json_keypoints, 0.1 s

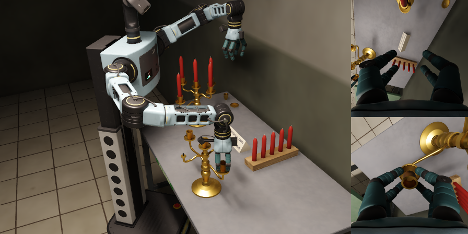R 533 -328 974, 0 1 -100, -25 97 1, 22, tips 18 -19 131, 19 19 131, -19 19 131, -19 -19 131. L 463 219 1210, 0 0 -100, 47 88 0, 50, tips 19 33 131, 19 -33 131, -19 -33 131, -19 33 131. Base. Camera 789 -1411 1828, -32 81 -50, 94 33 -7
{"right": {"points": [533.1, -328.8, 1094.1, 538.3, -348.1, 974.0, 528.1, -307.8, 974.3], "thumb": [18.3, -19.0, 131.3], "index": [18.6, 18.8, 130.9], "middle": [-18.6, 18.9, 130.9], "ring": [-18.6, -18.6, 131.0]}, "left": {"points": [463.6, 219.4, 1329.9, 479.7, 250.2, 1209.9, 446.4, 188.5, 1210.0], "thumb": [18.5, 33.4, 130.8], "index": [18.6, -32.9, 130.8], "middle": [-18.6, -33.0, 131.0], "ring": [-18.6, 32.8, 130.7]}, "base": [0.0, 0.0, 0.000]}

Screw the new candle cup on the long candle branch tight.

{"right": {"points": [533.5, -328.8, 1094.5, 549.7, -340.6, 974.4, 517.1, -315.4, 974.6], "thumb": [18.1, -19.3, 131.2], "index": [18.6, 19.1, 130.9], "middle": [-18.6, 19.0, 131.0], "ring": [-18.6, -19.0, 131.2]}, "left": {"points": [463.8, 219.4, 1330.0, 479.9, 250.4, 1209.9, 446.5, 188.4, 1210.1], "thumb": [18.2, 34.0, 130.8], "index": [18.6, -33.1, 130.8], "middle": [-18.6, -32.8, 131.0], "ring": [-18.6, 32.9, 130.8]}}
